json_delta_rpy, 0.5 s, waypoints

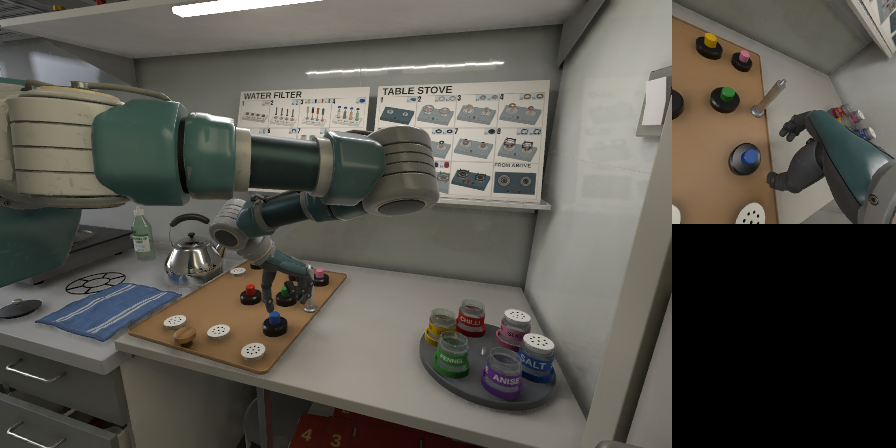R 409 -202 948, -1 0 -100, 81 -59 0, 59, tips 15 10 125, 24 84 125, 6 83 126, -10 40 66, -21 39 59. Base. Camera -174 -502 1303, 92 29 -27, 31 -95 0

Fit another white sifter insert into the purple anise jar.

{"arm": {"position": {"x": -37.3, "y": 197.0, "z": -23.4}, "rotation": {"roll": -0.1, "pitch": -0.1, "yaw": 8.8}, "thumb": {"thumb_x": 0.1, "thumb_y": 0.1, "thumb_z": 0.0}, "index": {"index_x": 0.0, "index_y": -0.2, "index_z": 0.4}, "middle": {"middle_x": 0.0, "middle_y": -0.2, "middle_z": 0.0}, "ring": {"ring_x": 0.0, "ring_y": 0.0, "ring_z": -0.5}, "little": {"little_x": 0.2, "little_y": 0.0, "little_z": 0.1}}}
